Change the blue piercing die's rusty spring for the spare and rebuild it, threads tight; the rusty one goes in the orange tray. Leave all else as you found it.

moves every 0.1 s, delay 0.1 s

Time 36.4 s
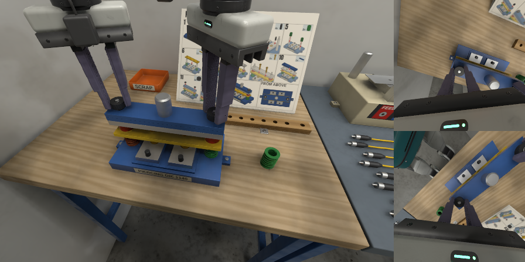C544 R505557318500600500434500575031e576506298 L454556328500600500588500547029e402489274 E497545

R500500500500446500500e499508504 L499500501500445501500
R500500500500446500500e500499499 L499500501500445501500e507492496
R500500500500446500500 L499500501500446501500e504496498
R500500500500449500511e500498499 L499500501500449501513e502499500
R500500500500465500500 L499500501500465500500
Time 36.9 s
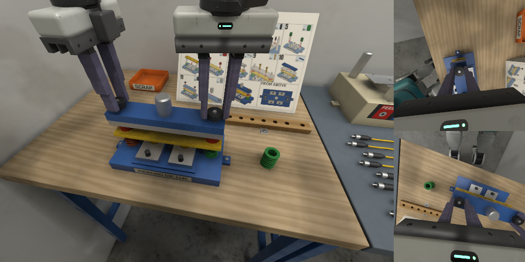C544 R506556318500600500402500481031e576507298 L454556328500600500504500600029e405486271 E497545

hold
R500500500500515500500e501494497 L500500500499516501500
R500500500500539500500 L500500500499539501500
R499500500500549500500 L500500500500548500500
R499500501500550500500e500488493 L500500500500550500500
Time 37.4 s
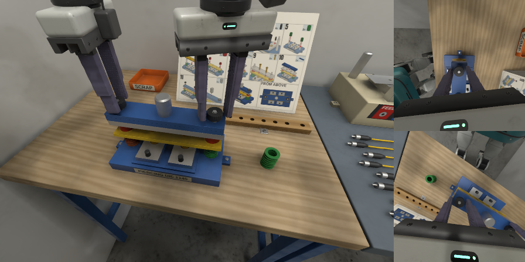C544 R505556318500600500400500499042e576504297 L454556329500600500521500598042e403489274 E497545

R500500500500550500500 L500500500500550500500
R501500500500550500500 L500500500500550499500
R500500500500550501500 L500501500500550500500
R500500500500550500500e500487492 L500501500500550500500e496508504
R500500500500550500500 L500500500500550500500
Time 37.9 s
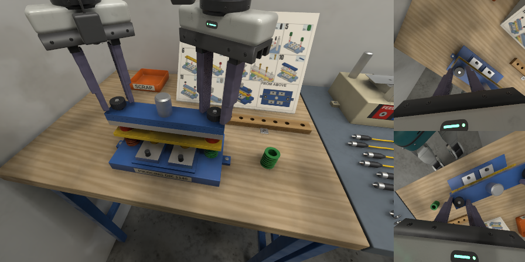C545 R506556318500600500442500581042e576497293 L454556329500600500592500538042e400495277 E497545

R499499500500550500500 L500500500500550500500
R500500500500550500500e498487491 L500500500500550500500
R500500500500550500500 L500500500500550499500
R500500499500549500500 L500500500500550499500
R500500500500549500500e496486489 L500500500500550500500e498507503
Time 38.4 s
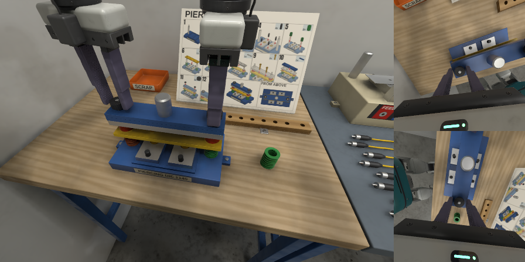C544 R505557318500600500534500594042e574491288 L454556329500600500584500446042e398501280 E497545

R500500501501550500500 L500500500500550500500
R500499500501550500500 L500500500500550500500
R500500500500550500500 L500501500500550500500
R500500500500550500500e492486488 L500500500500550500500e499506503
R500500500500550500500 L500500500500550500500
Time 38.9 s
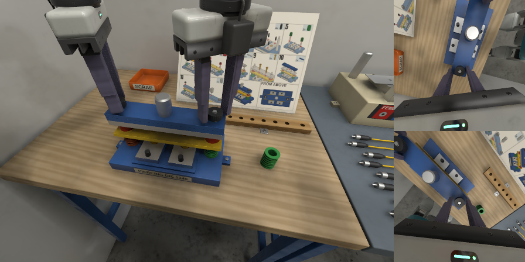C545 R506557318500600500597500526042e571483282 L454556329500600500503500400042e397505282 E497545

R500500499500547500478 L500500500500547500478
R500500500500532500500 L500500500500532500500
R500500500500515500500 L500500500500515500500
R500499500500506500500 L500500500500506500500
hold
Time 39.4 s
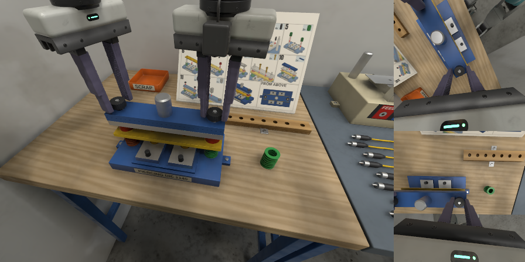C544 R506557318500600500594500466031e568479278 L454556329500600500446500416032e397508284 E497545

hold
hold
hold
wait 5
R500498500500476500500e504504504 L500500500500477500500
R499498500500453500500 L500500500500453500500
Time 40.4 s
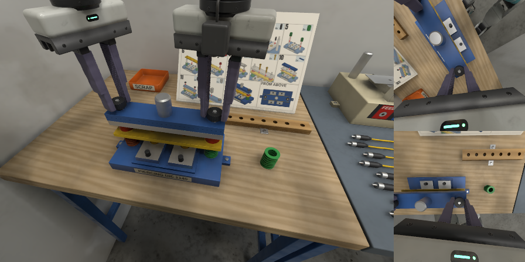C544 R506557318500600500598500480031e569480279 L454556329500600500458500409029e397508283 E497545

R500498500500447500500 L500499501500446500500e502489495
R500498500500446500500 L500499501500446500500
R500498500500446500500e507513511 L500499501500445500500
R500497500500446500500 L500499501500445500500
R500497500500446500500 L500499501500445500500
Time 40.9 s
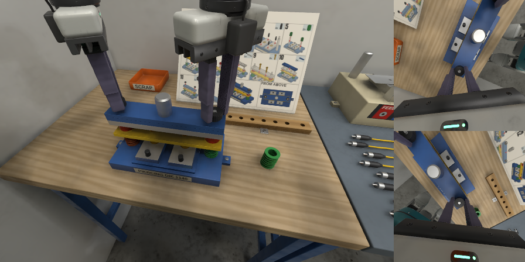C544 R506556318500600500567500574031e573488286 L454556328500600500556500417029e397502281 E497545

R500497500500446500500e504513510 L500499502500445500500e504488495
R500497500500446500500 L500498502500445500500
R500497500500446500500 L500498502500445500500
R500497500500446500500e501511508 L500498502500445500500
R500497500500446500500 L500498502500445500500
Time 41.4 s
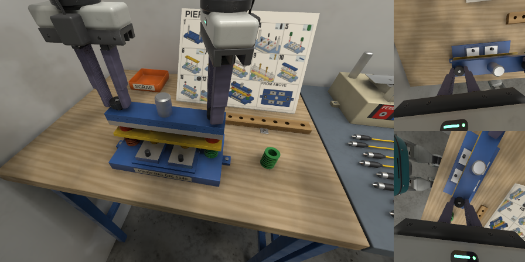C544 R505556318500600500470500595031e576496292 L454556328500600500600500507029e399497278 E497545

R500496500500446500500 L499498502500445500500e507486493
R500496500500446500500 L499498502500445500500
R500496500500446500500e499509506 L499498502500445501500
R500496500500446500500e498507505 L499497502500445501500
R500496500500446500500 L499497502500445501500
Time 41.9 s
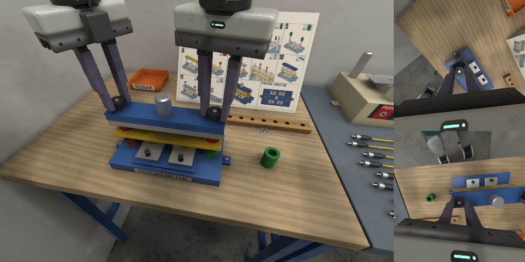C544 R506556318500600500402500522031e576503296 L454556328500600500544500590029e402490274 E497545

R500496500500445500500 L499497501500446501500
R500496500500445500500 L499499501500446501500
R500499500500450499500e496508505 L499499501501449500500
R500501500500469499500 L499500501500468500500
hold
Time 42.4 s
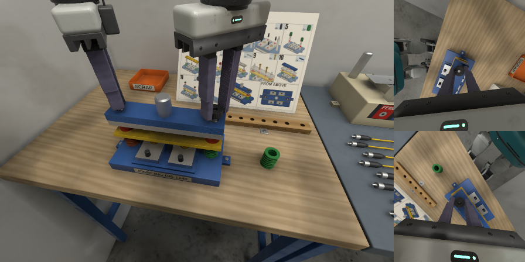C544 R506555319500600500422500438031e575508299 L454555329501600500457501590029e406485271 E497545

L499500500
R500501500500500500500
hold
hold
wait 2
R502488501500504500500e501488494 L498491501
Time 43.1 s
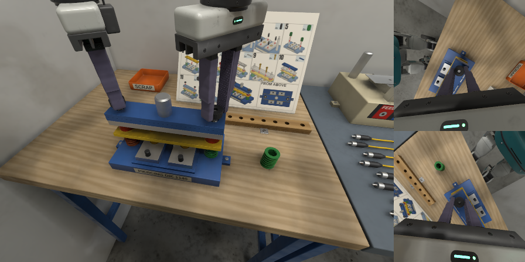C544 R506555318500600500423500437031e575508299 L454555329501600500456501590029e406485271 E497545

R506479502500510500500e503479489 L497483501
R516487506500524500500e511485489 L491485504501503501500
R524502509500536500500e520495490 L486493507501507501500
R529512511500543500500e524501491 L481505511500509500500
R530517511500546500500e525504492 L475515513500512500500
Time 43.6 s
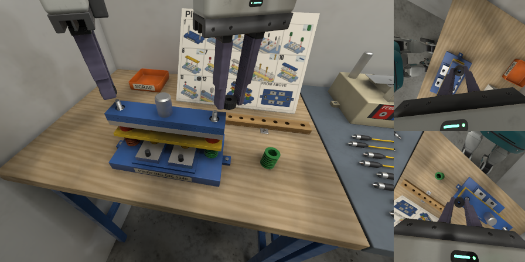C544 R515552322500600500401500484031e583502293 L448551332500600500464500593029e404485271 E497545

R527521510500547500500e523505493 L471524514500515500500
R523524508500547500500e519505493 L472530514500516500500e480524510
R519527507500547500500e515505494 L477537512500517500500
R514529505500547500500e511505496 L484541508500517500500
R509532503500547500500e508509500 L492543504501516501500
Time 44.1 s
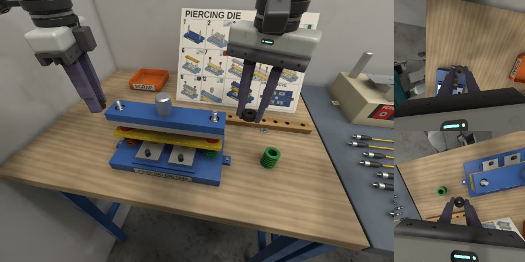C545 R527567326500600500427500568031e593505290 L435569339500600499495501600029e395497275 E497545

R505535502500547500500 L497544501501516500500
R502537501500547500500 L500542500500514500500e490524509
R500537500500546500500 L500536500500512500500e491524509
R500535499500540500500 L500526500500508500500
R500530499500530500500 L500515500
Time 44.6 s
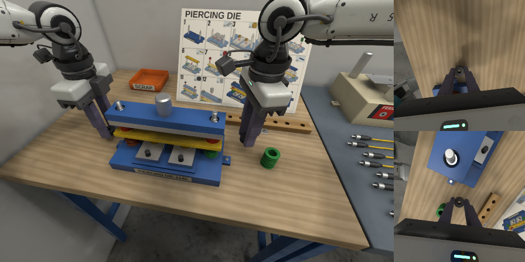C545 R529587327500600500504500600031e594510292 L434590339500600500519500598029e391509279 E497545

R500518500500517500500 L500508499
R500508500500506501540 L500504500500500500540
R500503500501501501540 L500502500500500500540
R500501500500500500540 L500501500500500500540
R500500500500499500540 L500501500500500500540
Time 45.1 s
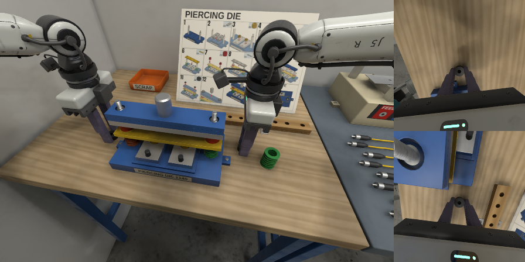C544 R529593327500600500520500598034e594512293 L434593339500600500519500598035e391510280 E497545

R500500500500499500540 L500501500500500500540
R500500500500500500524 L501500500500500500524
hold
hold
hold
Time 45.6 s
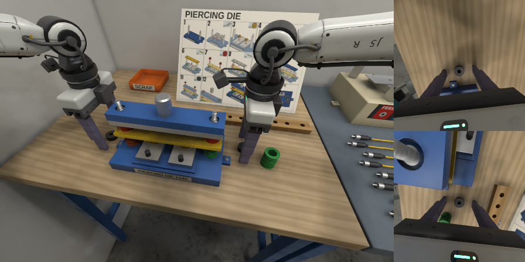C544 R529593327500600500519500598080e595512292 L434593339500600500519500598081e391510280 E497545

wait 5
R499485499 L500486499
R496470495 L502471496
R486465483 L511463487
R474469474 L521465480
R465477479 L529476481
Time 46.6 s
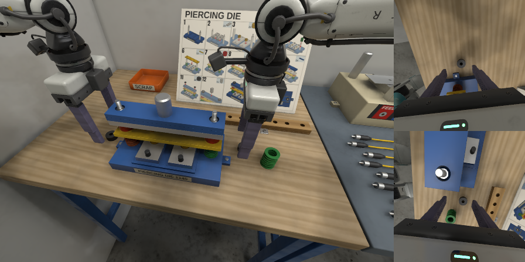C544 R522579320500600500519500598080e592506291 L439579334500600500519500598081e391503277 E497545

R460486490e466485508 L535487485
R462494499 L534495490
R468499503500500500465 L529499494500500500465
R481501503 L518500497
R493500502 L507500499
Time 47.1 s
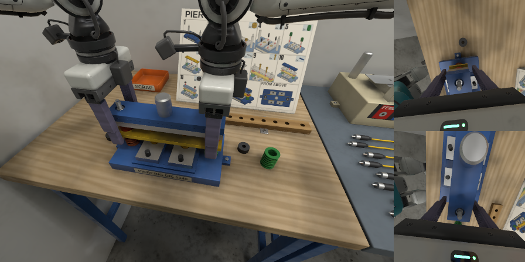C545 R505576318501600500519500598080e575501295 L455575328499600500519500598081e399499279 E497545

L501500500
hold
hold
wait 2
R500496500 L499496501
R500493500 L499493501
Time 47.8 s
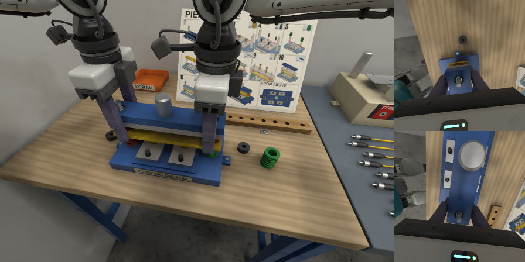C545 R504575318500600500519500598056e575501295 L455575328500600500519500598056e399499279 E497545

R500491500 L499491501
R500489500 L499489501
R500487500 L500487501
R501485500 L500485501
R500483500 L499482501
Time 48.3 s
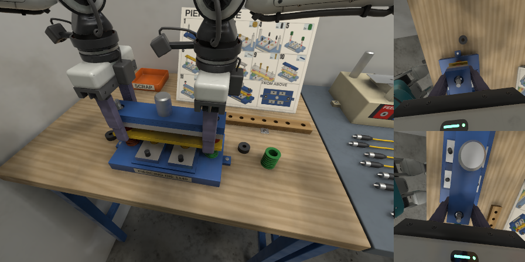C545 R504574318501600499519501598056e576501295 L455575327500600499519501598056e399499279 E497545

R500481500 L499480501
R500479500 L499478501
R500469500 L499476501e503490494
R500465500 L500464501
R500464500 L499461501
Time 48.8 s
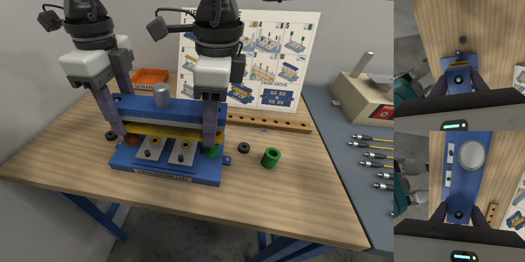C545 R504566318501600499519501598056e575498293 L455567327500600498519501598056e400496277 E497545

R500464500 L500460501
R500464499 L499462501
R500465499 L499463501
R501469499 L500466500
R501474498e499491494 L500472499
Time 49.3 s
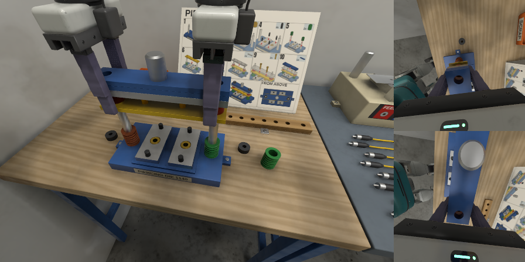C545 R504553318500600499519501598056e574494291 L455554328500600499520501598056e403492275 E497545

R501478498e499492494 L500476499
R500483498e499494496 L499481499
Re500497497
R501490498 L500488499
hold
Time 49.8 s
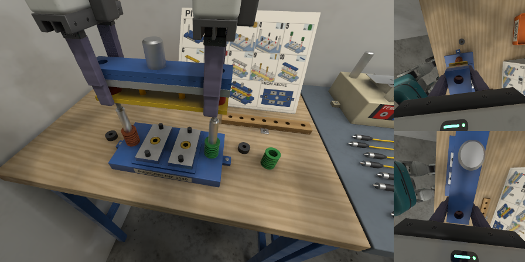C545 R504550318500600499519501598056e573493290 L455550328500600499520501598056e403491275 E497545

hold
hold
R500490505 L499488506
R501490513 L500488513
R501490520e493501503 L500488521
R501491525e490502504 L500489526
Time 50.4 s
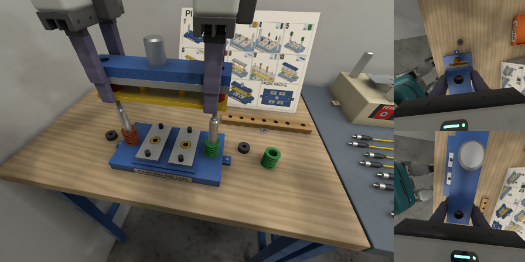C545 R504550323500600499519501598056e571494291 L455550332500600499520501598056e407492278 E497545

R501491532e485505506 L500489532
R501492537e481506506 L500490537
R502495536e481507507 L501493537
R502499532e482509507 L501498532
R501505524e486509506 L500504525
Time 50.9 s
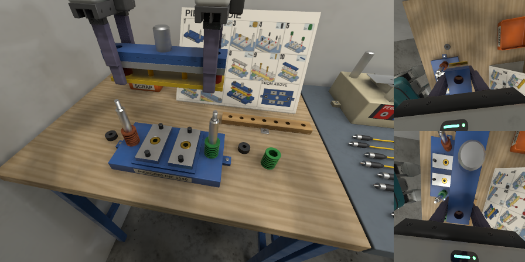C545 R505551342500600499520501598056e562500296 L456552351499600498520502598056e422499288 E497545

R501510518e491510505 L500509518
R500517511e498511505 L500516511
R501523505e502511505 L500522505
R501528501e505511505 L500528501
R500530498e506512505 L500530499
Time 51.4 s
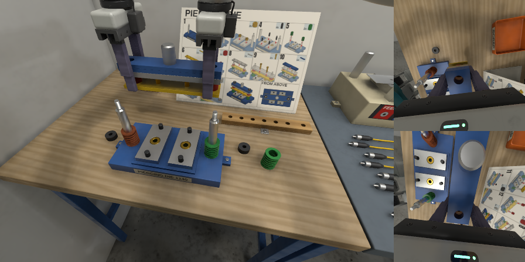C545 R505566350500600500519500598056e561507300 L456566360499600499520501598056e423507293 E497545

R500530497e505512505 L500530497
R500529497e503512504 L500528497
R500524498e502512504 L500523498
R501518498e501509503 L500518498
R501511497e500505502 L500511497
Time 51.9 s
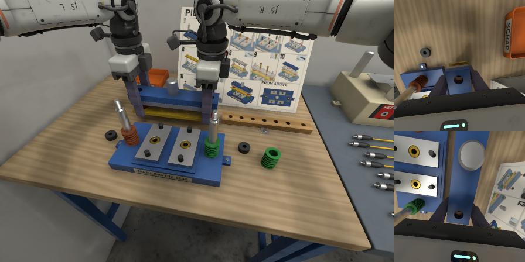C545 R505587350500600500519500598056e564516303 L456587360499600499520501598056e419514295 E497545

R500506497e499504502 L500506497
R500500498e499502501 L500500498
R501503498500500500512e498499500 L500502498500500500512
R501501497 L500501498
hold
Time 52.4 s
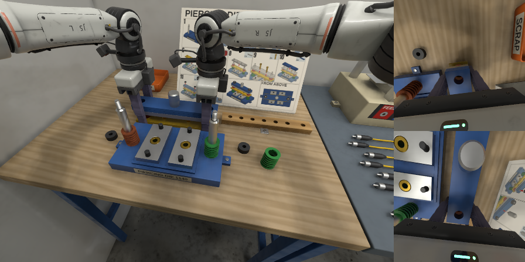C545 R505594351500600500519500598056e564517305 L456594361500600500519500598056e419516296 E497545

R501502498 L500502498
hold
L500502499500500500500
hold
hold
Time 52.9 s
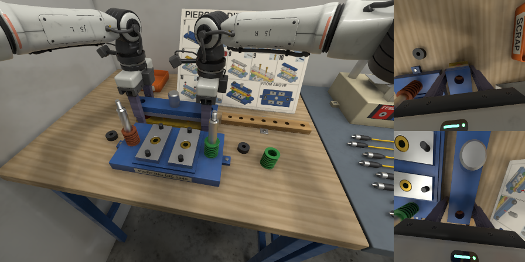C544 R505594351500600500519500598068e564517305 L456593361500600500519500598068e418516296 E497545

hold
R500486499 L500485499
R500469499 L500466499
R502456498501500501500 L500448500503503501500
R505453495501500503488 L499440501507508504486
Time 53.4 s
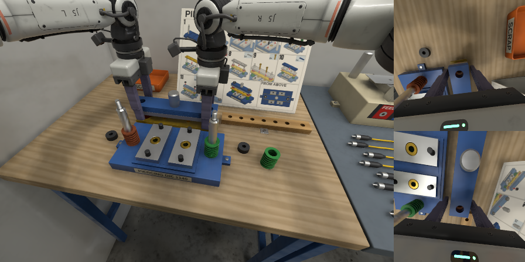C544 R505582350499600501519500598068e564512303 L456580361499600502521498598068e419510294 E497545

R514466487501500508500 L498438499512514507500
R521483479502500513500 L498443493515518510500
R526496474503500516500 L498458480515518512500e482462468
R528502471502500517500 L498473467513516512500
R529504470502499518500 L497483458512516513500
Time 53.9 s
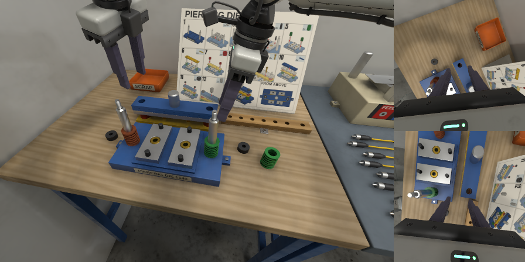C544 R517573339475597506519499598056e595512292 L455553353486594530551481584054e411490279 E497545

R531504468502499519500e568525455 L497488451513517515500
R533504465503500520500 L498498453514518518500
R534503464503500521500 L498515463513518520500
R533503468502500520500 L497534477512517522500
R528503474502500516500 L497550492512515523500
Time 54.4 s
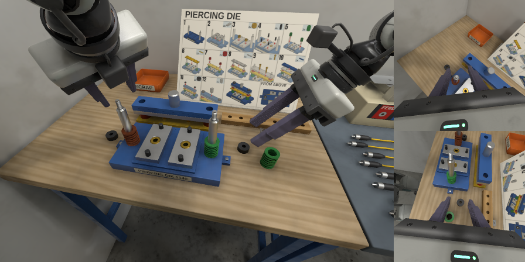C544 R534575320441580512519499598056e628530260 L453558332471573562582486555054e407481266 E497545

R519502482501500511500 L498554499510512520500e543504529
R508501492 L500546501506509514500e540510529
L500532501503505508500e527512522
R500500500 L499518500e513508512
L500507500500500500470
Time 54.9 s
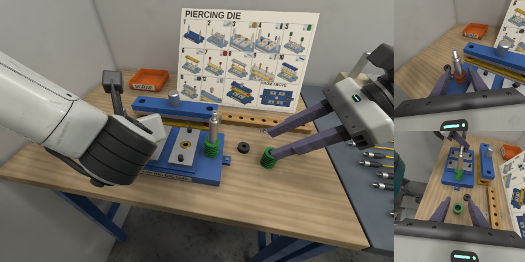C545 R539575315433573513519500598056e632535249 L452579332466558574591500542054e424485278 E497545

L501502500
L500501500
hold
hold
L500500500
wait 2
L500485500
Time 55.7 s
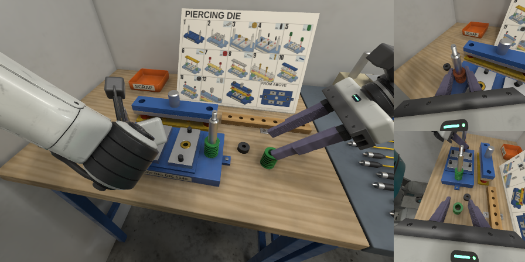C544 R540575315433573513519500598056e632535249 L452580332466558574591500542035e424485279 E497545

L500468500
L500453500
L500444500e479479465
L500441501e475488472
L500445503e476497482
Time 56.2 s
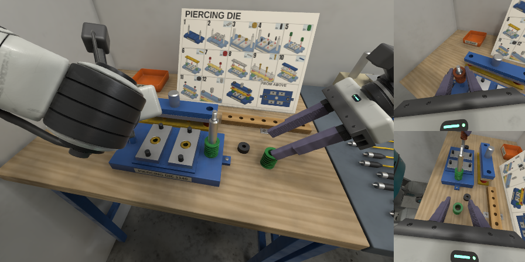C545 R540575315433573513519500598056e632535249 L453557332466558574591500542035e413477265 E497545

L499462512500501500500
L499480523500503500500
L498500537500504500500
L496514548501505500500
L496521554501506500500e499518523
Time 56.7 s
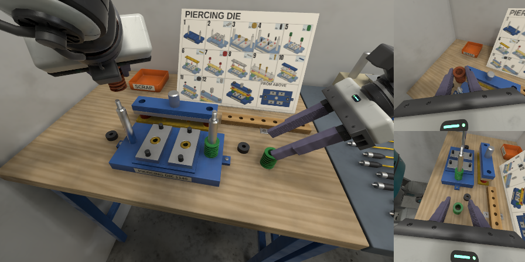C544 R540575315433573513519500598056e632535249 L452545345469559574592500538035e407482268 E497545

L496522556500506500500e501519524
L496523556500507500500e502522525
L496523556501507500500e501526525
L497523556501507500500e498535528
L497523556501506500500
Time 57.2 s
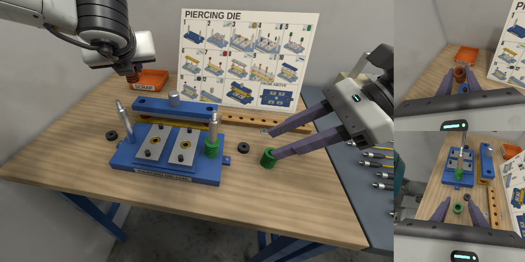C544 R540575315433573513519500598056e632535249 L450557376478560577596500527035e408496282 E497545

L496523556501506500500
L498522556501507500500
L497522556502507500500
L497521554502506500500
L498518545502505500500
